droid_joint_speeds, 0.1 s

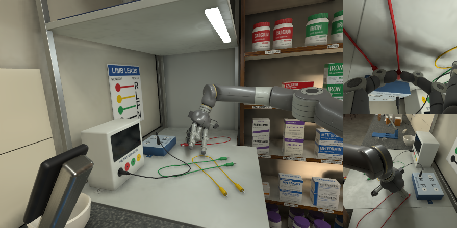R joints 17 73 79 50 -72 94 -171, 775 236 28, -3 50 -86, -99 12 10, 5, tips 0 -18 158, 30 119 162, 0 11 160, -30 116 164. Torso joints 641. Base. Camera -29 563 352, 94 -29 -19, -30 -95 -6

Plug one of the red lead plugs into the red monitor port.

[0.05, -0.18, 0.12, 0.18, 0.14, -0.01, 0.31, 1.00, 0.000, 0.000, 0.000, 0.000, -0.013, 0.012, 0.000, 0.000, -0.010, 0.000, 0.025, -0.013, -0.001, 0.000, 0.000, 0.00]
